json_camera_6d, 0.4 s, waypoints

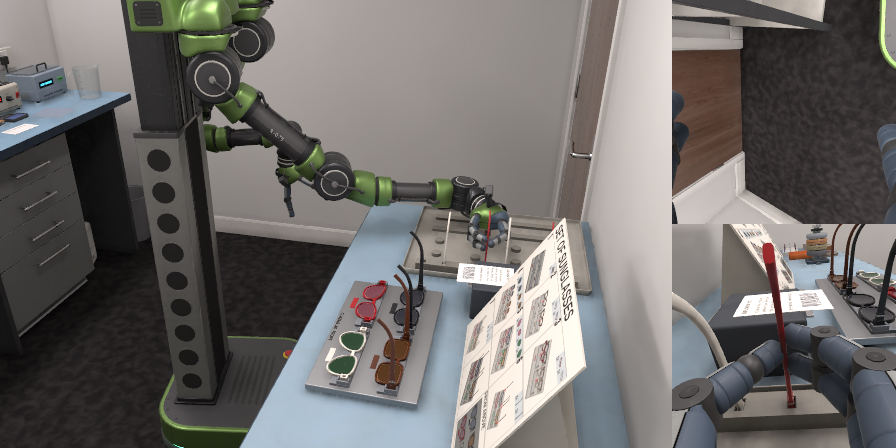R 344 41 1410, -24 51 -83, -97 -9 23, 0, tips 0 -8 145, 12 8 146, -12 8 147. L -88 -64 2007, 51 84 19, -80 38 47, 126, tips 0 75 145, 12 -74 147, -12 -74 147. Base. Camera 1652, -2 -90 -44
{"right": {"position": [0.344, 0.041, 1.410], "rotation": [-0.036, -0.858, -0.513, -0.970, -0.094, 0.226], "gripper": 0.000, "thumb": [0.000, -0.008, 0.145], "index": [0.012, 0.008, 0.146], "middle": [-0.012, 0.008, 0.147]}, "left": {"position": [-0.088, -0.064, 2.007], "rotation": [-0.321, 0.394, -0.861, -0.797, 0.379, 0.470], "gripper": 0.126, "thumb": [0.000, 0.075, 0.145], "index": [0.012, -0.074, 0.147], "middle": [-0.012, -0.074, 0.147]}, "base": [0.000, 0.000, 0.000]}

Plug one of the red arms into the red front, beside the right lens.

{"right": {"position": [0.345, 0.020, 1.401], "rotation": [-0.036, -0.858, -0.512, -0.970, -0.094, 0.226], "gripper": 0.000, "thumb": [0.000, 0.001, 0.140], "index": [0.012, 0.002, 0.143], "middle": [-0.012, -0.001, 0.143]}, "left": {"position": [-0.088, -0.064, 2.007], "rotation": [-0.320, 0.397, -0.860, -0.796, 0.379, 0.472], "gripper": 0.126, "thumb": [0.000, 0.075, 0.145], "index": [0.012, -0.074, 0.147], "middle": [-0.012, -0.074, 0.147]}, "base": [0.000, 0.000, -0.001]}
